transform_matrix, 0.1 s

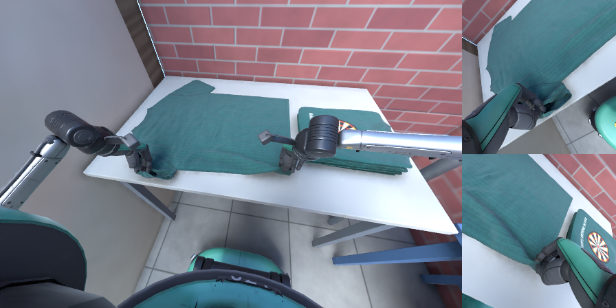R 419 -98 843, -24 0 -97, 97 0 -24, 0, tips 14 49 120, 21 58 126, 3 57 125, -13 51 122, -28 53 109. L 337 341 855, -32 0 -95, -95 0 32, 0, tips 13 -55 118, 23 -55 125, 4 -61 127, -12 -50 122, -28 -51 109. Base. Head 10 45. Camera 140 14 1271, 59 12 -80, 17 -98 -2
right matrix: 0.003 0.971 -0.237 0.419 1.000 -0.002 0.004 -0.098 0.003 -0.237 -0.971 0.843; gripper: 0.000; thumb: 0.014 0.049 0.120; index: 0.021 0.058 0.126; middle: 0.003 0.057 0.125; ring: -0.013 0.051 0.122; little: -0.028 0.053 0.109
left matrix: 0.001 -0.948 -0.317 0.337 -1.000 -0.002 0.002 0.341 -0.002 0.317 -0.948 0.855; gripper: 0.000; thumb: 0.013 -0.055 0.118; index: 0.023 -0.055 0.125; middle: 0.004 -0.061 0.127; ring: -0.012 -0.050 0.122; little: -0.028 -0.051 0.109
base: 0.000 0.000 0.000
head: 0.175 0.784

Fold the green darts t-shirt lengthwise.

right matrix: 0.003 0.967 -0.255 0.408 1.000 -0.001 0.009 -0.097 0.009 -0.255 -0.967 0.843; thumb: 0.021 0.080 0.100; index: 0.019 0.032 0.114; middle: 0.004 0.045 0.119
left matrix: 0.001 -0.936 -0.351 0.328 -1.000 -0.003 0.004 0.342 -0.005 0.351 -0.936 0.854; thumb: 0.020 -0.078 0.102; index: 0.019 -0.031 0.113; middle: 0.005 -0.042 0.118; little: -0.027 -0.052 0.109
